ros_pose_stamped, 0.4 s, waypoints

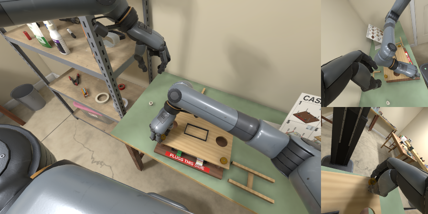R 373 106 931, -1 -1 -100, -86 51 0, 20, tips 17 27 124, 25 64 125, 6 63 125, -13 40 67. L 469 178 1198, -1 0 -100, -34 94 0, 32, tips 17 -22 123, 26 -71 125, 6 -71 125, -13 -40 66. Base. Camera 120 25 1494, 57 20 -80, 34 -94 0
right_pose: {position: {x: 0.3734, y: 0.1064, z: 0.9305}, orientation: {x: 0.495, y: -0.869, z: 0.002, w: 0.005}}
right_gripper: {position: 0.0200}
right_thumb: {thumb_x: 0.0166, thumb_y: 0.0267, thumb_z: 0.1240}
right_index: {index_x: 0.0250, index_y: 0.0637, index_z: 0.1253}
right_middle: {middle_x: 0.0056, middle_y: 0.0628, middle_z: 0.1247}
right_ring: {ring_x: -0.0131, ring_y: 0.0403, ring_z: 0.0665}
left_pose: {position: {x: 0.4695, y: 0.1778, z: 1.1978}, orientation: {x: 0.172, y: -0.985, z: -0.001, w: 0.002}}
left_gripper: {position: 0.0323}
left_thumb: {thumb_x: 0.0171, thumb_y: -0.0222, thumb_z: 0.1233}
left_index: {index_x: 0.0257, index_y: -0.0712, index_z: 0.1247}
left_middle: {middle_x: 0.0056, middle_y: -0.0710, middle_z: 0.1246}
left_ring: {ring_x: -0.0131, ring_y: -0.0399, ring_z: 0.0663}
base: {forward: 0.0000, left: 0.0000, turn_left: 0.000}

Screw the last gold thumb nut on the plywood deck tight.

right_pose: {position: {x: 0.3742, y: 0.1071, z: 0.9298}, orientation: {x: 0.448, y: -0.894, z: 0.003, w: 0.005}}
right_gripper: {position: 0.0012}
right_thumb: {thumb_x: 0.0184, thumb_y: 0.0490, thumb_z: 0.1173}
right_index: {index_x: 0.0240, index_y: 0.0517, index_z: 0.1211}
right_middle: {middle_x: 0.0056, middle_y: 0.0551, middle_z: 0.1211}
right_ring: {ring_x: -0.0132, ring_y: 0.0403, ring_z: 0.0613}
left_gripper: {position: 0.0322}
left_thumb: {thumb_x: 0.0168, thumb_y: -0.0217, thumb_z: 0.1233}
left_index: {index_x: 0.0258, index_y: -0.0711, index_z: 0.1247}
left_middle: {middle_x: 0.0056, middle_y: -0.0712, middle_z: 0.1243}
left_ring: {ring_x: -0.0132, ring_y: -0.0400, ring_z: 0.0661}
